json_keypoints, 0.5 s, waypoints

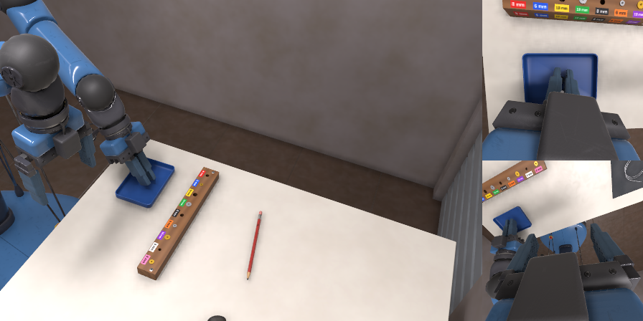R 569 -81 237, 0 0 -100, 0 -100 0, 94. L 536 134 24, 50 2 -87, 4 -100 0, 9. Camera 1080 -388 832, -35 61 -71, 84 54 6
{"right": {"points": [568.8, -81.2, 356.7, 568.7, -24.2, 236.7, 568.7, -138.2, 236.7]}, "left": {"points": [476.1, 131.1, 128.0, 536.6, 119.2, 24.0, 535.3, 148.0, 24.0]}}

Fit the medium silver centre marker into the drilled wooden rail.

{"right": {"points": [568.8, -81.0, 356.5, 568.7, -24.1, 236.5, 568.7, -138.1, 236.5]}, "left": {"points": [518.1, 158.3, 178.0, 578.3, 150.9, 74.0, 577.4, 170.9, 74.0]}}
